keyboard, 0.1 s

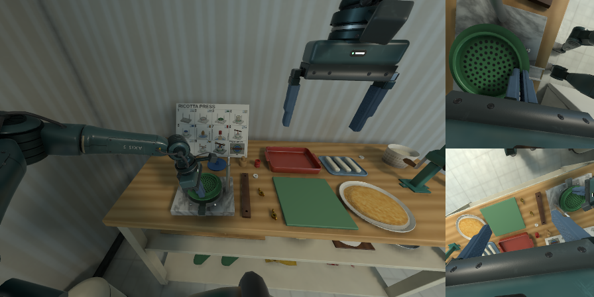R 182 113 255, 0 100 0, -99 0 17, 110. L -77 441 357, 25 97 0, -1 1 -100, 4. Base. Head 10 34. Camera 1394, 0 56 83, 100 0 0

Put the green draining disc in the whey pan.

L> f3 x4
